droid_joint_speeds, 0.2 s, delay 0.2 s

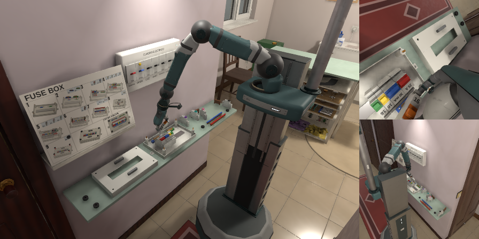R joints 59 62 97 6 -67, 292 -452 149, -48 -26 -83, 87 -1 -50, 40, tips 16 10 125, 15 84 126, 6 45 63. Torso joints 888. Base. Camera 1065 349 936, -63 -54 -56, -67 75 3

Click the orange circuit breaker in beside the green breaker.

[0.05, -0.04, 0.06, -0.04, -0.04, 0.74, -0.008, -0.001, -0.004, 0.000, 0.000, 0.000, 0.000, 0.000, 0.000, 0.000, -0.005, 0.000, 0.00]
